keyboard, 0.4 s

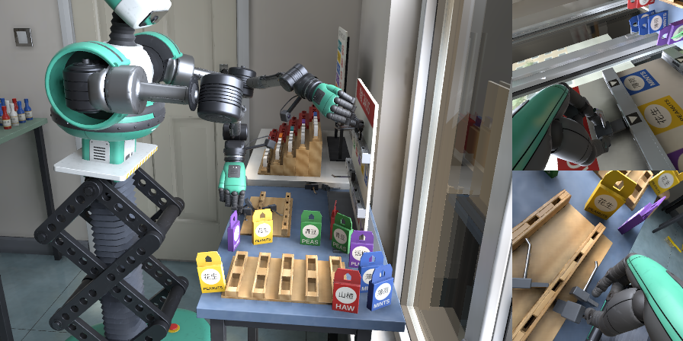R -47 562 1260, 1 97 25, -4 25 -97, 8, tips 14 30 125, 15 63 126, 6 44 74, -10 40 66, -22 39 60. L 259 283 1162, 90 43 -11, 12 2 99, 6, tips 16 -33 124, 15 -62 125, 7 -45 62, -10 -43 56, -22 -42 51. Base. Camera 583, 0 33 94, 100 0 0

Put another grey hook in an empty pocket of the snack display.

R> f4 w1 thumb 1 0 0 L> f8 x6
